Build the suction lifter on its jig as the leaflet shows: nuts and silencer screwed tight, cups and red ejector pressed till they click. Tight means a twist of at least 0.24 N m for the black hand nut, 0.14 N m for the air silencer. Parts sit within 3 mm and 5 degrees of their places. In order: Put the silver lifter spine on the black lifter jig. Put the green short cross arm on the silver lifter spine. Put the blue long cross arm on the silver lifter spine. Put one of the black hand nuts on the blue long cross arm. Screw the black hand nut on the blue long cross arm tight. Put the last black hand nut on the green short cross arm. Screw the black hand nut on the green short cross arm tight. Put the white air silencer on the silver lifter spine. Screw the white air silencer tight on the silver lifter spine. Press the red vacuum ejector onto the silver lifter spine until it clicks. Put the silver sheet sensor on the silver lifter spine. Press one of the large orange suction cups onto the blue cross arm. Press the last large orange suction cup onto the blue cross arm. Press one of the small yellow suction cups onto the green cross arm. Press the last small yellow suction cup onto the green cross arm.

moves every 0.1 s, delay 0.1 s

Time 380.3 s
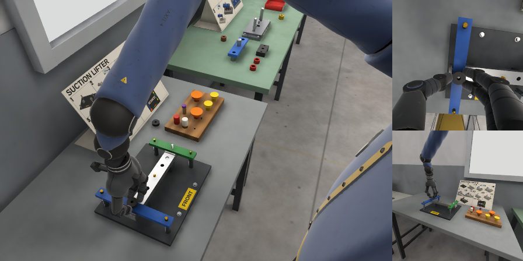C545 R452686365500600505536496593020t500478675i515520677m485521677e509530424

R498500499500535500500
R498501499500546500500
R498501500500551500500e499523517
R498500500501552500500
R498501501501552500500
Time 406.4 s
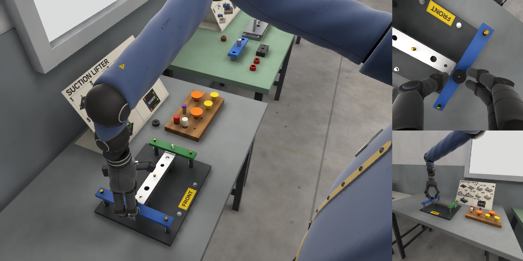C545 R452686367501600500514499401037t500470676i515529678m485529678e512560447

R500499498500453501500e499483492
R500499498500453501500
R500499498500453500500e498482488
R499498498500452500500
R500498498499451500500
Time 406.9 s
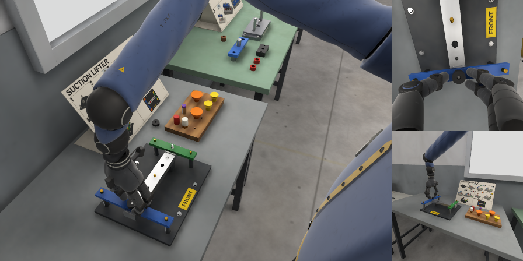C545 R451686367501600501587500451037t500470676i515529678m485529678e511549441

R501499497499450500500e499483488
R501499497500450501500
R500498498500451501500e500480486
R501499498500450500500
R502499497500451500500
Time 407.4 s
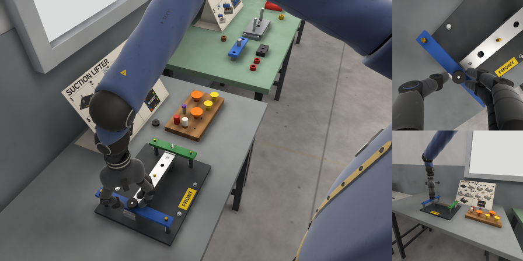C545 R451686366500600501590500544037t500470676i515529678m485529678e510538433

R501499498499450500500e501482485
R501499499499450500500
R502498499499450500500
R502498499500451501500
R502499499500450501500i500499500m500499500e500483480
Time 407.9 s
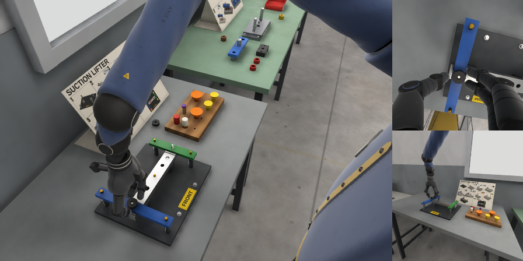C545 R452686366500600500516500599037t500470676i515529678m485529678e511527424

R501500499500451500500t500505499i500495499m500496499
R501500500499451500500t500501500i500499500m500499500
R501501500499451500500t500506499i500495499m500495499e500487480
R501500501500451500500t500502500i500498500m500498500
R502500499500465500500t500503500i500495500m500496500
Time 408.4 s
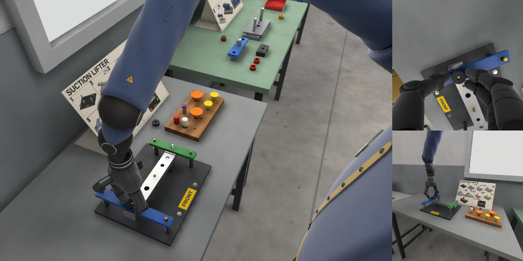C545 R452686366499600499428500570031t500472676i515526678m485526678e511517412

R501499499t500503501m500497501e499504505
R500499499500498500500i500496501m500496501e499508511
Rt500504500i500501500m500501500e499505506
Rt500503499i500498499m500498499
R501499499t500512495i500490496m500491496
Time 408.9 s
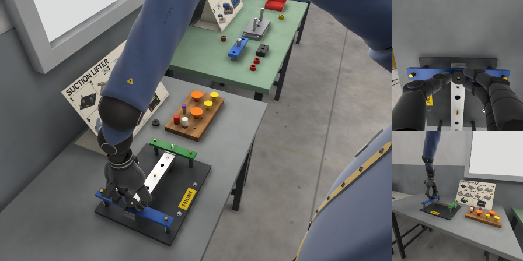C545 R452687366499600499410500544024t500476677i515522679m485523678e511516410

Rt500520491i500483494m500483494
R500499499500507500500t500523490i500480493m500481493e499510515
R500499499500517500500e499519528
R500499499500530500500
R500498499500543500500
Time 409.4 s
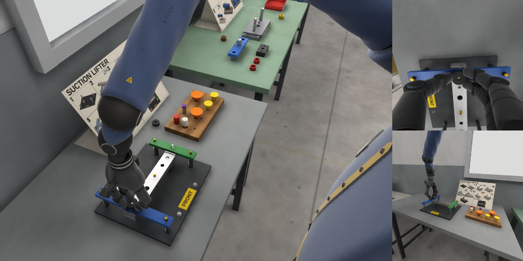C545 R452687366499600499416500555020t500479675i515520677m485521677e511520416

R500499498500550500500
R500499498501551500500
R500498499501551500500
R499499499500551500500e498521516
R499499499500551500500
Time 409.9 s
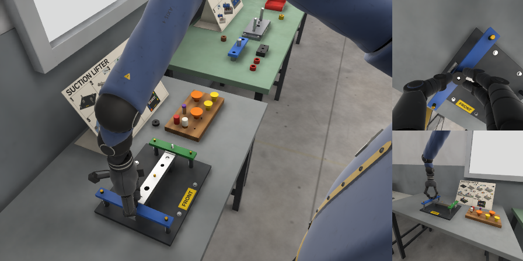C545 R452687366499600500482500598020t500478676i515520678m485521677e511531428

R499498499500549499500
R499499499500548499500
R499499499501549500500e499520512
R500498499501549500500
R500499499500549500500
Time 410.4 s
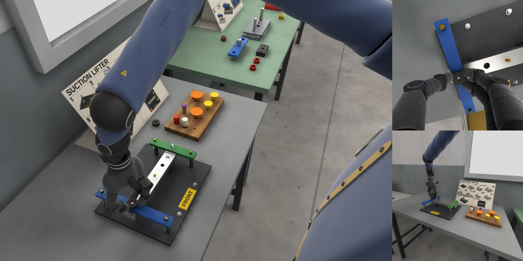C545 R451687366500600501577500564020t500479676i515520678m485521677e510542436

R500499499500549500500e500521512
R500499499501546500500e499515507
R500499499501544500500e499509503
R500499499500544499500
R500499500500546499500e501518510
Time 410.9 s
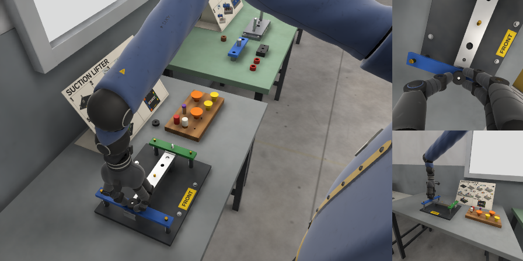C545 R451687367500600501598500478020t500479676i515520678m485521677e510551441

R500499500500548500500
R501499499501549500500
R501499499501549500500e501519508
R501499499500549500500
R501499499500548500500
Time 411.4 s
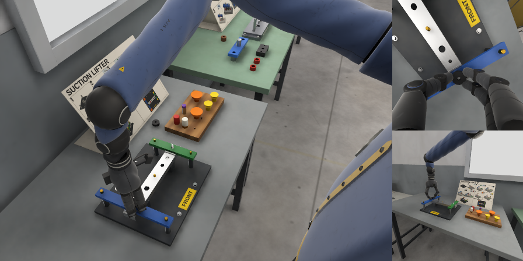C545 R452687367501600500542500409019t500479675i515520678m485521677e511561447

R501499499500548499500e501517506
R501499499501547499500
R501499499501546500500e501503502
R500499499500543500500e500485496
R500499499500538500500e499475492
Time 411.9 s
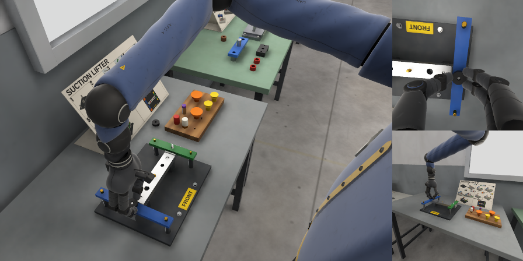C545 R452687367501600499454500411020t500479675i515520678m485521677e512568450

R500499499501533500500e499484494
R500499499501527500500
R500499499500520500500
R500499499500513500500
R500499499500507500500
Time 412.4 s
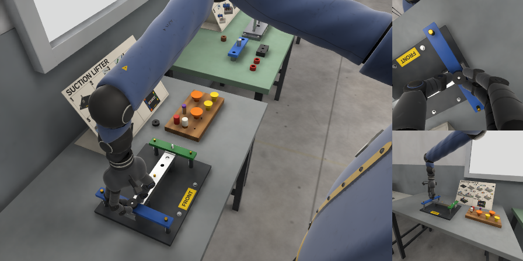C545 R453687367500600499414499450019t500478676i515520678m485521677e512562449

hold
hold
R500499499500511500500
R500499499500522500500e500505501
R500499499501526499500e499500499
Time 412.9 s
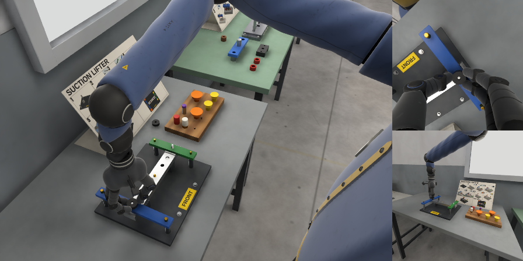C545 R453687367500600499408499460019t500479676i515520678m485521677e513564450

R500499499501525499500e498491495
R499499500500515500500i500486494m500480493
Re501496500
Ri500489495
hold
